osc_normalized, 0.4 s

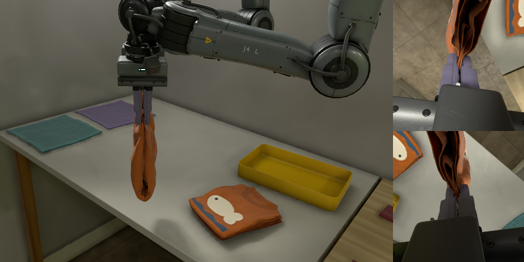R 351 -61 323, 0 0 -100, 100 -9 0, 6. L 364 71 324, 0 0 -100, -100 9 0, 7. Base. Camera 429 786 612, -23 -89 -40, -97 22 6

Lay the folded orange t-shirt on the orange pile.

[0.000, 0.000, 0.000, 0.000, 0.000, 0.000, 0.91, 0.000, 0.000, 0.000, 0.000, 0.000, 0.000, 0.84, -0.194, -0.122, 0.291]
